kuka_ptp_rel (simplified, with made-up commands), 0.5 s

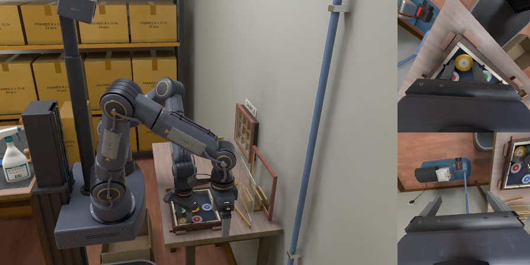R joints -3 13 -25 101 -15 61 -14, 399 -380 202, 0 0 -100, 0 100 0, 110. L joints -39 64 15 97 -42 43 120, 320 -144 19, 0 0 -100, -58 82 0, 42. Torso joints 516. Base. Camera 179 -1153 876, 17 89 -43, 98 -18 1

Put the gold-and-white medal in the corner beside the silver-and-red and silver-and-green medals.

L: PTP_REL {A1 -0.07, A2 0.17, A3 -0.02, A4 -0.14, A5 0.06, A6 0.07, A7 0.04}
L: GRIP(57.3)
